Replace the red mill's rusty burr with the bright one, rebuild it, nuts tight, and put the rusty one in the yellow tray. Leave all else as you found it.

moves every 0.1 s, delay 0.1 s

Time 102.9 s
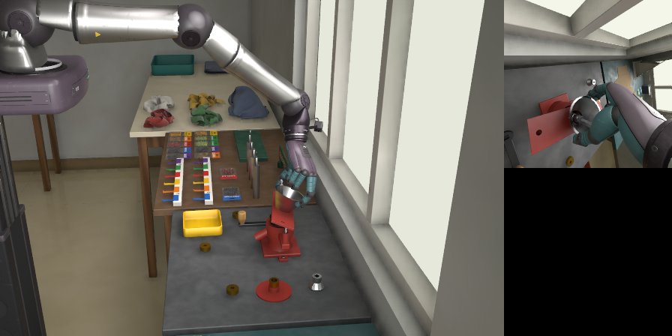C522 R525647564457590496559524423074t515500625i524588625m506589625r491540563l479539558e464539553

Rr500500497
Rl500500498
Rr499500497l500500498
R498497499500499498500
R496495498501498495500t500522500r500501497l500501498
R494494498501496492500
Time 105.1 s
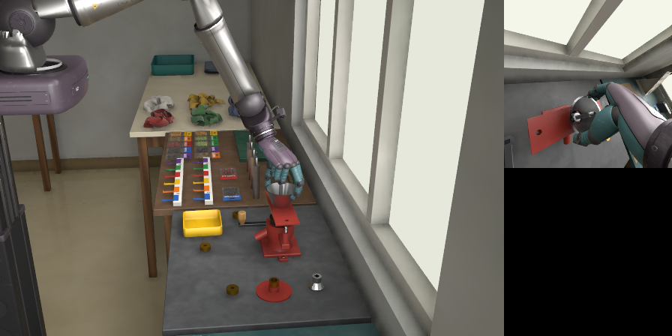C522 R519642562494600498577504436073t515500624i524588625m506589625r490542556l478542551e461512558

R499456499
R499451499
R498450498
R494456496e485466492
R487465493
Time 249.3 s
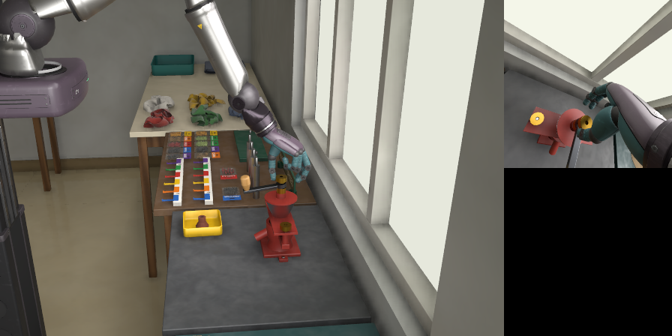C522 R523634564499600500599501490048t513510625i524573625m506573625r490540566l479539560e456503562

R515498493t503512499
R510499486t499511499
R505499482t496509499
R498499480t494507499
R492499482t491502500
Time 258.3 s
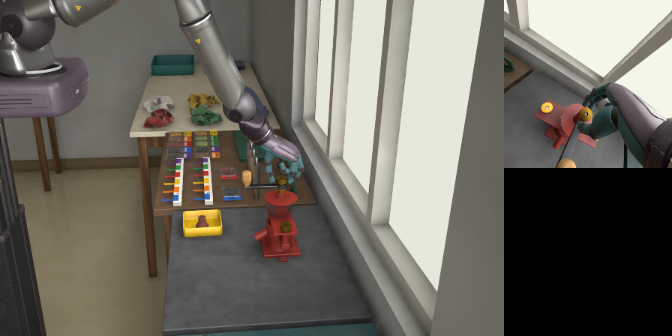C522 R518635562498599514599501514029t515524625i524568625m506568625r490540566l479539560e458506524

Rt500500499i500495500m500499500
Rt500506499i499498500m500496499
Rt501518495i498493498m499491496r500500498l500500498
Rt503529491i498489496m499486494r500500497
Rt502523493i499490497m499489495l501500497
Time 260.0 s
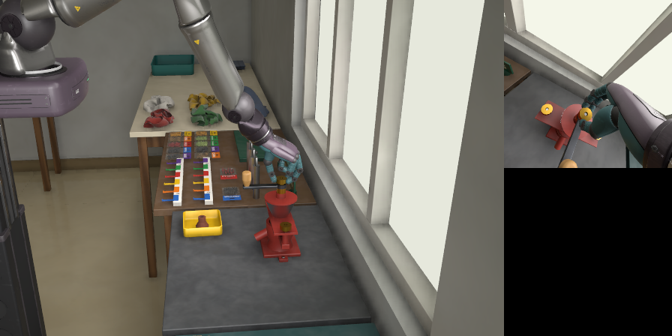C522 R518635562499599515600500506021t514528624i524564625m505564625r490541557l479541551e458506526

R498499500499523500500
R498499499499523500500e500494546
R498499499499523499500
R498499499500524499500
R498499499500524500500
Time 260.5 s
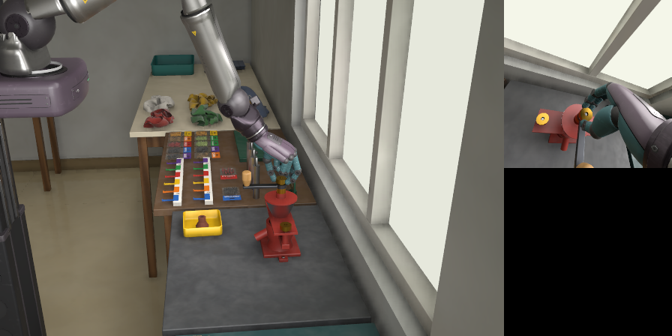C522 R518635563504599515597500475021t512529624i524564625m506565625r490542556l478541551e458502544

R498499500500524500500t508530489r500501499
R498499500500523500500
R498499499500523500500
R499499499500523500500
R499499499500523500500t509530488i498485495
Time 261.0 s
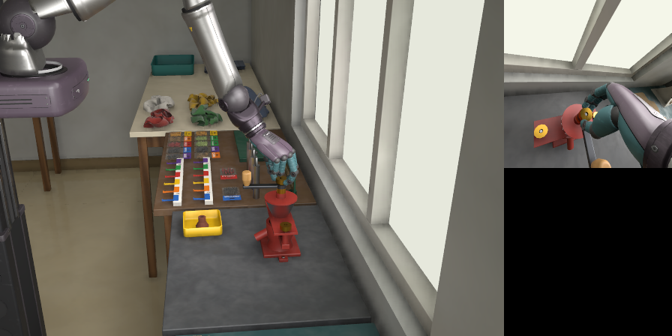C522 R518635563509599513583500444021t512529624i524564625m506565626r490543556l478541551e456502561

R498499499500523500500
R498499499500521500500
R498499499500516500500t512530488
R498499499500512500500
R498499499500510500500
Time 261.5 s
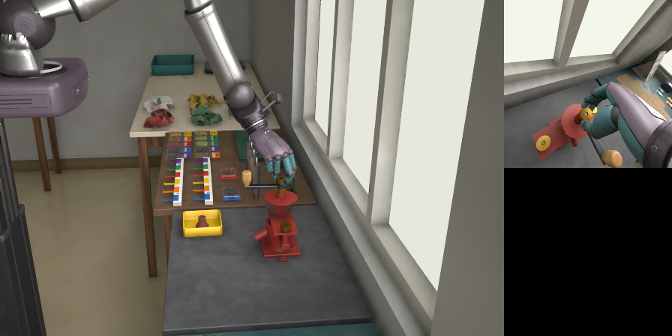C522 R518635563512599510563500422020t510529624i525563625m506565626r490543556l478541551e456504566

R498499499500509500500
R498499499500508500500
R498499499500507500500t513530488m499482492
hold
hold
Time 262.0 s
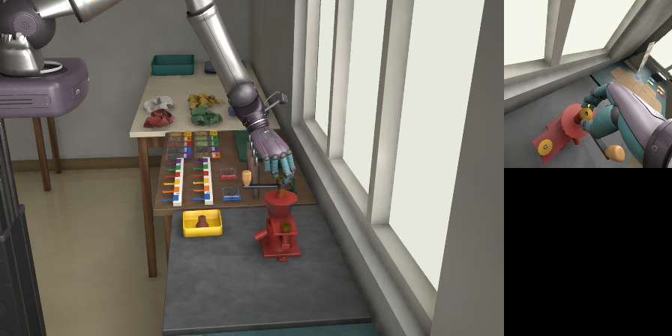C522 R518635563513599508553500415020t512529624i525563625m506565626r490543556l478541551e456506565

hold
R499499499500500500500i496484494
hold
hold
hold
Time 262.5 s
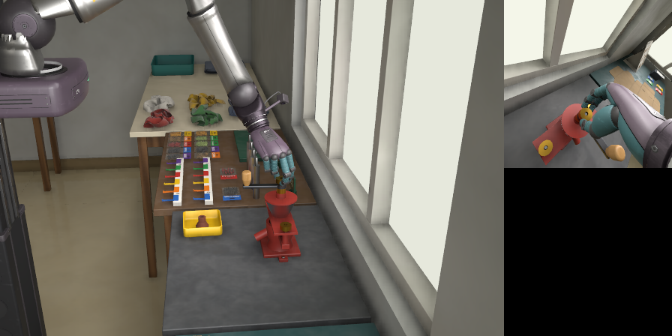C522 R518635563513599508553500415020t514529624i525563625m505565626r490543556l478541551e456506565

hold
Rt510526491i497486495m500485494
R499498499t504511497i498494498m500494497
Rt500499500i500501500m500501500
Rt500497500i500503500m500503500
Rt501496500i500505500m500504500
Rt501492500i499509500m500508500r500500503l500499502
Rt501493500m501506500r500499504l500498505
Rt501496500i499504500r500498507l500499504
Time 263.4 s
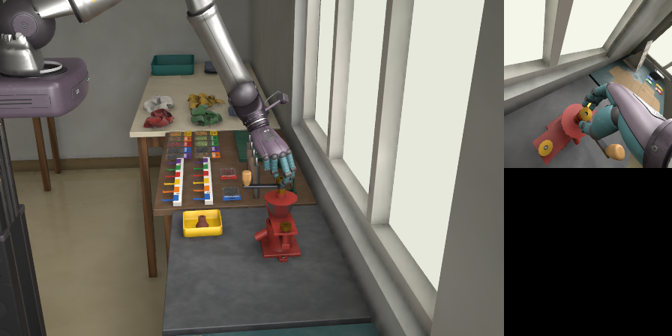C522 R518634563513599508552500415031t514524624i525569625m505570626r490543556l478541551e456506565

hold
Rr500501503l501500502
R499499498r500500502
Rr500500502l500500502
Rl500500502
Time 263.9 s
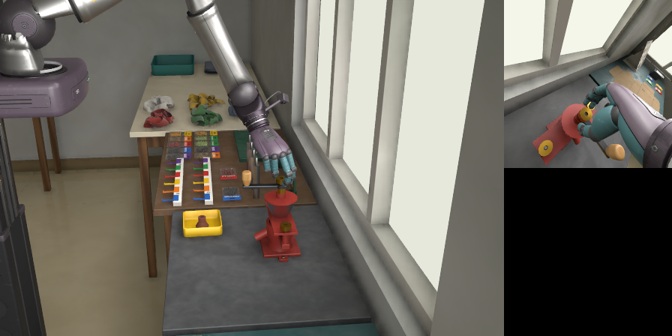C522 R518634563513599508552500415039t515520624i524574625m506574626r490541564l479540557e456506565

Rr500500502
Rr500499501
Rr500499501l501500501
hold
R499495499l500499501
R499486499
R497476498500498500500
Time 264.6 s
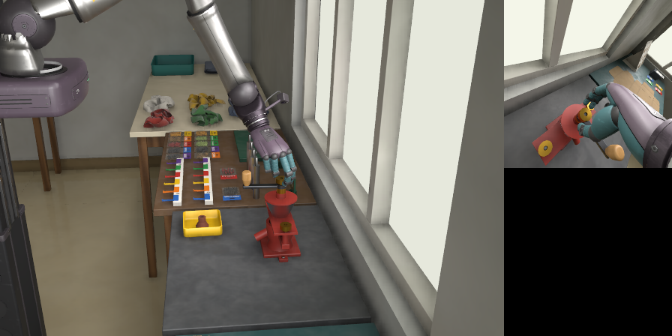C522 R518634563513599508552500415039t515520624i524574625m506574626r490540566l479539559e456505565

R492469497500494500500
R487469495499489500500
R483473494498484501500
R481479494497480501500
R481483494497478502500
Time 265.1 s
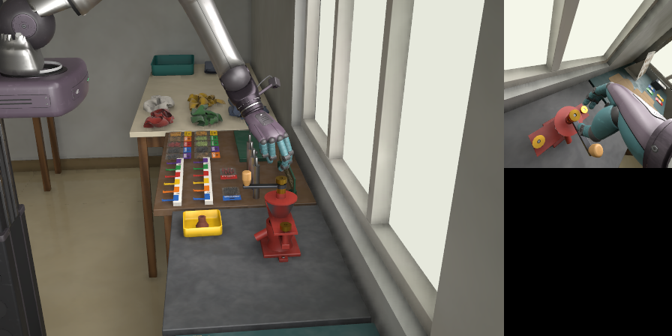C522 R514623561512599508563499422039t515520624i524574625m506574626r490540566l478539560e452495563

R481486494497477502500
R481488494498477502500
R481489494498477502500
R481490494497477502500
R481490494497477501500
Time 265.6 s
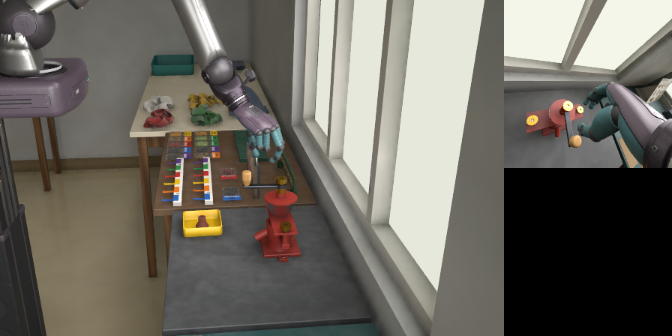C522 R507617559507600507585498447039t515520624i524574625m506574626r490540566l478539560e446485561

R482490495497477501500
R481490495498477501500
R481490495498477502500
R480490495498477502500
R479489494497477501500
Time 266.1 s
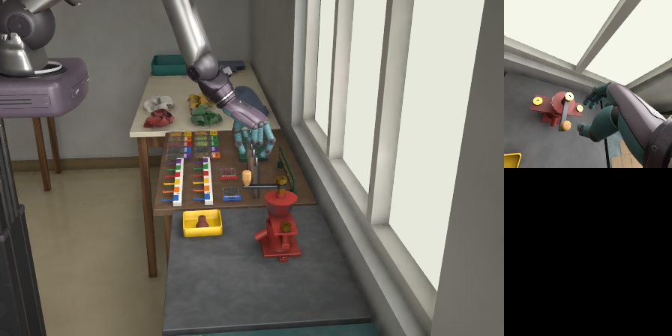C522 R499613557503600504597498477039t515520624i524574625m506574626r490540566l478539560e444479550

R476488494497478501500
R473486494497478501500
R473486494498482501500
R477487495
R484490497500495501500
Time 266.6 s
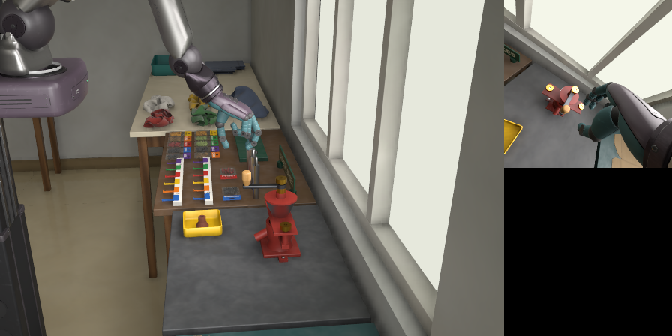C522 R489608554501600500600499507039t515520624i524574625m506574626r490540566l478539560e439474536

hold
hold
R498499500
hold
hold
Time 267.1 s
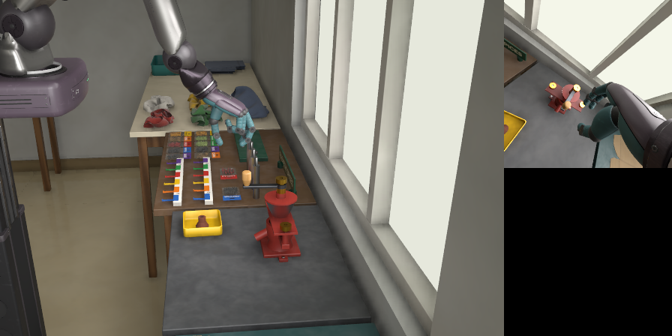C522 R486606554500600500600500510039t515520624i524574625m506574626r490540566l478539560e436471534

hold
hold
hold
hold
hold
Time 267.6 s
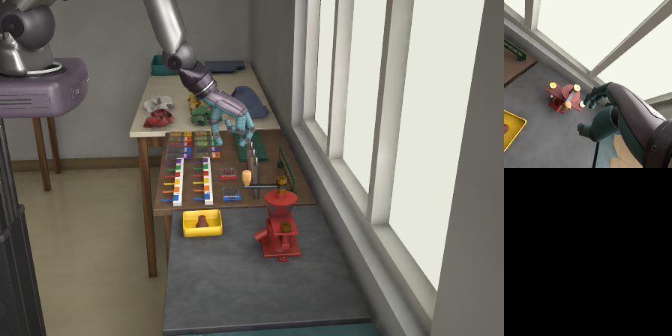C522 R486606554500600500600500510039t515520624i524574625m506574626r490540566l478539560e435471534

done
